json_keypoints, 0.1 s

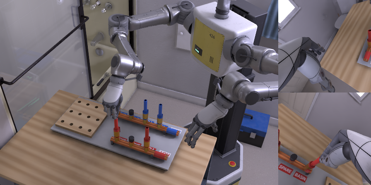R 705 110 205, 1 1 -100, 82 57 1, 0, tips 18 45 134, 18 55 136, 7 47 71, -11 45 62. L 522 457 305, 0 0 -100, -100 0 0, 104, tips 9 10 133, 25 -112 135, 6 -113 135, -11 -113 131. Base. Camera 1162 1071 1230, -39 -66 -64, -86 52 0
{"right": {"points": [704.1, 108.6, 325.0, 697.3, 103.9, 204.8, 713.7, 115.4, 205.1], "thumb": [17.6, 44.8, 133.8], "index": [18.0, 55.2, 135.6], "middle": [6.9, 47.4, 71.0], "ring": [-11.2, 45.4, 62.3]}, "left": {"points": [521.7, 457.3, 424.5, 459.9, 457.1, 304.5, 583.6, 457.1, 304.5], "thumb": [8.8, 9.9, 133.1], "index": [24.9, -112.5, 134.8], "middle": [6.5, -112.6, 135.3], "ring": [-11.4, -113.2, 131.3]}, "base": [0.0, 0.0, 0.000]}

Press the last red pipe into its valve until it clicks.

{"right": {"points": [706.2, 109.0, 323.1, 698.1, 103.3, 203.1, 714.8, 115.0, 203.2], "thumb": [20.6, 67.6, 125.8], "index": [22.9, 31.3, 124.5], "middle": [6.9, 48.4, 68.0], "ring": [-11.2, 46.1, 60.3]}, "left": {"points": [525.5, 457.9, 423.0, 463.4, 457.7, 303.2, 587.1, 457.7, 302.9]}, "base": [0.2, -0.1, 0.000]}
